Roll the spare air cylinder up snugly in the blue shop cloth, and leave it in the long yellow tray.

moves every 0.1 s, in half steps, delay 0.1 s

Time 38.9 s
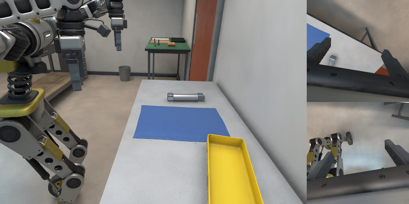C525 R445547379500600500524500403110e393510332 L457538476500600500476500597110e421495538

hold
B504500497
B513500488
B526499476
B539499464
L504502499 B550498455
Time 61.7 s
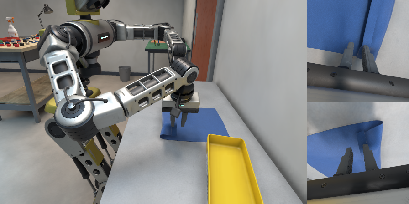C525 R520588391502595531400500506023e456556343 L524588438498595469400500506019e514524526

R513482512496500500500 L508476529
R505468524491500499523 L493458552
R492470538484500498500 L468454565497500499500
R482478552479502496522e532476511 L445458567496500500500
R475488560474502495500e537464511 L430462567496500500500
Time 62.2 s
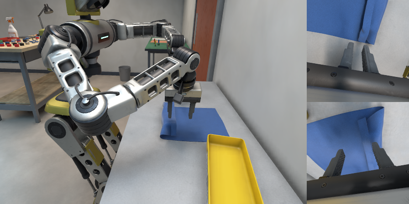C525 R522582397503597522400502506074e463554346 L521580450498595468400500506019e511520536

R470496564472500496503e544464517 L424466568496500502500
R471506561476500495500e543466521 L423468566494500502500
R474512554481500495500e539468523 L424468563494500502500
R481514538490502496500e527478519 L439474551
R486514523497500497500e510494509 L458484534498500501500
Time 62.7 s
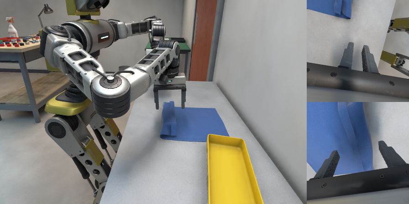C525 R514583413508600500401508506086e474545351 L501570468498593463400501506019e498517558

R493510509e503496503 L479492517
R499504503500500500500e499500498
hold
hold
R502520499499500498500
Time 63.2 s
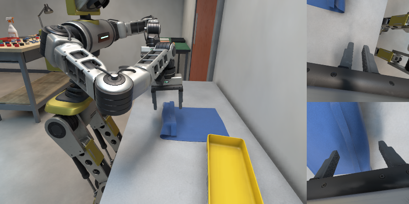C525 R513585415509600500401509506086e475544352 L497568471498593462400500506019e493516564

R504538498500500496497
R506546500500500494500
R506544500498500486477
R508528499497500467500
R510508498498500453466
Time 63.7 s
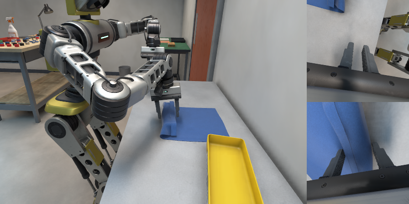C525 R515595415523597498403523506060e471548351 L497569471498593463400500506019e493516564

R506500500499500466500
hold
hold
R500500500499500503500
R496494502500500517500
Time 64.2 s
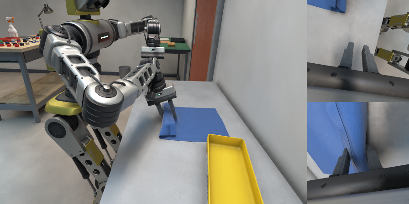C525 R515595415537593498407537506034e469549349 L497569471498593463400500506019e493516564

R492490501502500538500
R483490500504500563500
R473492502506500584500
R463492504508498598500e556468548
R459494506506498601500e562452557
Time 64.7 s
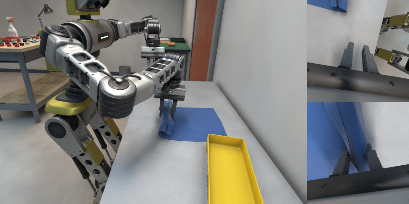C525 R509593415473596502404473505034e480545358 L497569471498593463400500506019e494516564

R465498504506502590500e552464559
R472500501506502573515e538484556
R485500500504502542500e521496535
R496500502501500513500e508498514
hold
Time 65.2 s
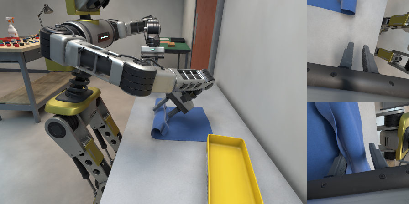C525 R504592416427568505432427504048e488539369 L496569471498593463400500506019e494516564

R498508501499500498511
R508494499498502490500e501484493
R520486496497502476519e499462481 L502500499
R520478496497500450500e483446453
R512482497495500429511e463446429
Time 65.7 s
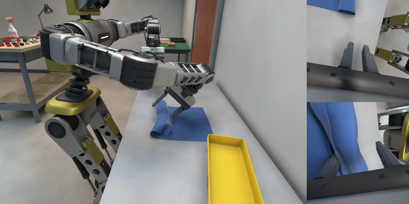C525 R507589415436577503423436505075e489535368 L497569471498593463400500506019e493516564

R499494498496502420500e453454426
R486516502495500418500
R484530502496500426497
R490536502497500441500
R501532502498500447477
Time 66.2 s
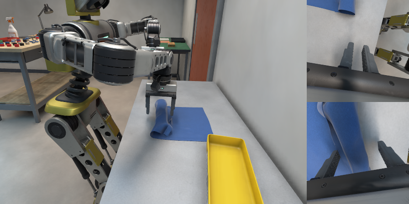C525 R505592415503600500400503507083e477525350 L496568471498593463400500506019e493517564

R509516501497498445500
R511502500497500456466
R504498500499500477500
R502500499
hold
